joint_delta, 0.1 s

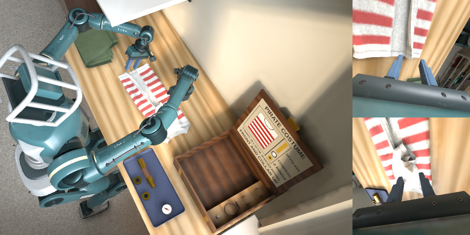R joints 103 3 -112 44 -56 100 -57, 540 -67 91, -31 -2 -95, 95 7 -31, 36. L joints 103 36 -110 76 -58 102 -48, 453 226 69, -48 -3 -87, -87 -6 49, 39. Torso joints 250. Base. Camera 180 -614 1284, 25 36 -90, 88 -48 5

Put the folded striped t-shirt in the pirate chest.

R534527496571490455531500 L526514507530472474514502
